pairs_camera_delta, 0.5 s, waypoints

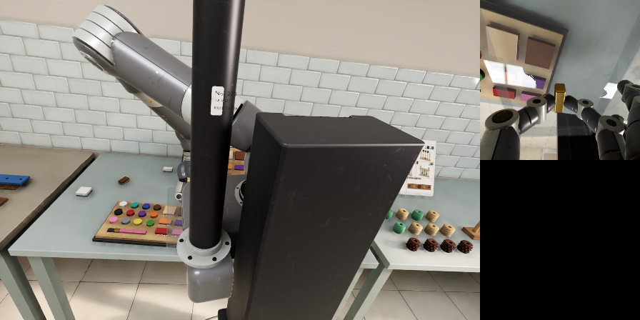R -165 167 897, 2 98 21, 97 -7 25, 10, tips 0 -19 175, 30 94 177, 0 15 178, -30 95 176. Base. Camera 689, 11 -87 -48

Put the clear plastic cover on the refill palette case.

position x=-76 y=-5 z=-11 rotation rx=+3.8 ry=-29.6 rz=-16.2 grip=-10 thumb thumb_x=+0 thumb_y=+10 thumb_z=-4 index index_x=+0 index_y=+0 index_z=+0 middle middle_x=+0 middle_y=-17 middle_z=-8 ring ring_x=+0 ring_y=+0 ring_z=+0 | base forward=+0 left=+0 turn_left=+0.0
